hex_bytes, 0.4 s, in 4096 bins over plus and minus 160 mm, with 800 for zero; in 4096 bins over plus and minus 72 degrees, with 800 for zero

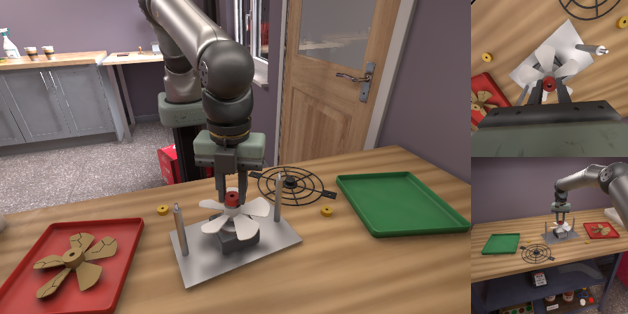R -15 295 367, 0 100 0, 98 0 -19, 26. Base. Camera 1258, -2 50 86, 100 3 0

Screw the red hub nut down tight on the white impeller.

8037FE8177F88008B2FFF800800800
